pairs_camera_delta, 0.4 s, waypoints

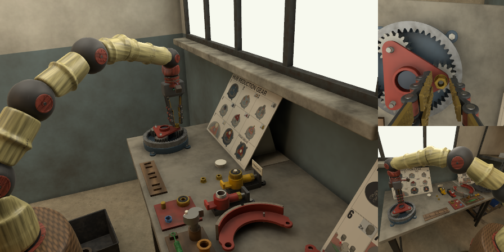R -57 -27 1416, 8 92 39, 92 -22 32, 27. Camera 1432, -8 -92 -39

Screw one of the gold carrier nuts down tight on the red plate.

position x=+0 y=+4 z=+1 rotation rx=-4.7 ry=-51.4 rz=-21.7
